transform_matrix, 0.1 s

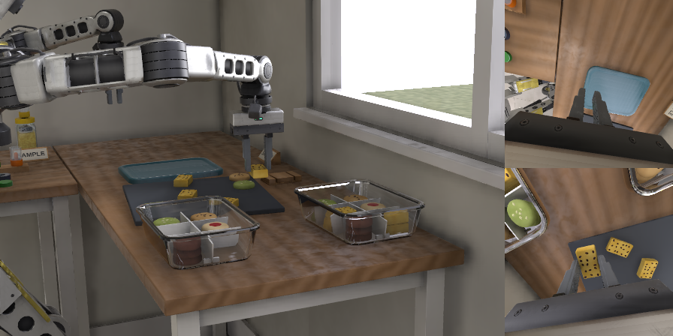R 542 -288 887, 1 0 -100, -95 31 -1, 34. L 420 272 982, 0 0 -100, 99 -15 0, 15. Base. Camera -290 -1747 1268, 48 85 -22, 87 -49 -3
right matrix: -0.312 -0.950 0.007 0.542 -0.950 0.312 0.000 -0.288 -0.002 -0.007 -1.000 0.887; gripper: 0.034
left matrix: 0.146 0.989 0.004 0.420 0.989 -0.146 0.003 0.272 0.003 0.003 -1.000 0.982; gripper: 0.015
base: 0.000 0.000 0.000

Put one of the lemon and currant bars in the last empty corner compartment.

right matrix: -0.447 -0.895 0.002 0.525 -0.895 0.447 0.000 -0.307 -0.001 -0.002 -1.000 0.891; gripper: 0.033
